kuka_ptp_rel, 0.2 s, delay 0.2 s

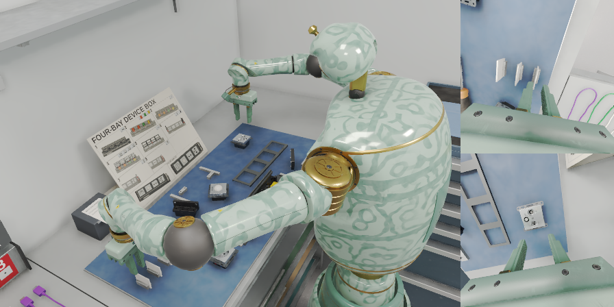R joints 95 41 -89 70 -127 106 -94, 600 -315 117, 0 -1 -100, 100 -2 0, 44. L joints 112 66 -118 89 121 -87 45, 500 445 90, 0 -1 -100, 1 100 -1, 18. Torso joints 282. Base. Camera -121 884 904, 46 -69 -56, -86 -51 -8

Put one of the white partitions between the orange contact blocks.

R: PTP_REL {A1 -0.01, A2 -0.07, A3 -0.01, A4 -0.12, A5 0.00, A6 0.00, A7 -0.05}
L: PTP_REL {A1 -2.13, A2 -0.62, A3 0.03, A4 -0.43, A5 -1.48, A6 2.49, A7 -0.59}
